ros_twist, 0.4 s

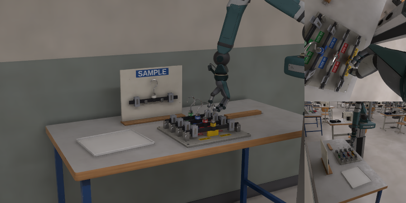R 352 -314 155, 57 -18 -80, -76 25 -60, 18, tips 15 31 124, 22 65 126, 4 63 126. Base. Camera 1333 1128 593, -41 -88 -23, -91 42 -1

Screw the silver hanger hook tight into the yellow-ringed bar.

twist: {linear: {x: -0.010, y: 0.000, z: 0.044}, angular: {x: 0.01, y: 0.00, z: 1.33}}
gripper: {position: 0.036}
thumb: {thumb_x: 0.000, thumb_y: -0.003, thumb_z: 0.000}
index: {index_x: -0.003, index_y: 0.006, index_z: -0.001}
middle: {middle_x: 0.000, middle_y: 0.006, middle_z: -0.001}
cmd_vel: {linear: {x: 0.000, y: 0.000}, angular: {z: 0.000}}
